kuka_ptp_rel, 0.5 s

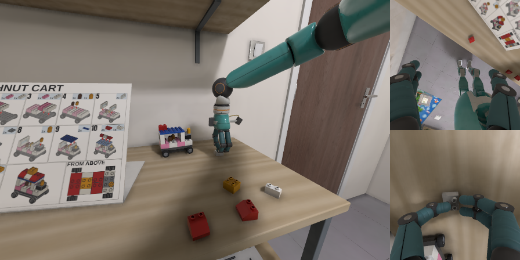R joints 73 93 -79 94 97 -65 -128, 438 -483 21, -1 0 -100, -83 56 1, 13, tips 0 -16 130, 12 15 131, -12 15 130. L joints 112 71 -59 98 110 -111 149, 456 220 342, 0 0 -100, 0 -100 0, 126, tips 0 75 145, 12 -74 147, -12 -74 147. Torso joints 448. Base. Head -46 15. Camera 170 -67 238, 67 -69 -27, -72 -70 0

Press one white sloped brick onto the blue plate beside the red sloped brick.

R: GRIP(0.0)
R: SET_thumb({thumb_x 0.0, thumb_y 8.0, thumb_z -0.3})
R: SET_index({index_x 0.0, index_y -9.7, index_z 0.1})
R: SET_middle({middle_x 0.0, middle_y -9.0, middle_z 0.0})
